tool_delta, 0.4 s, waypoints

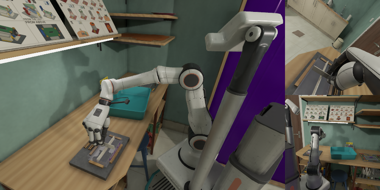R -194 572 499, -2 100 -9, -36 -9 -93, 0, tips 21 57 176, 34 75 178, 9 76 177, -14 61 79, -31 59 72. Base. Camera 652, 2 49 87, 100 -4 0

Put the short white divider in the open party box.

R500498501500499505500t503524491i497488495m499490495r500500499l501500501 B500500500
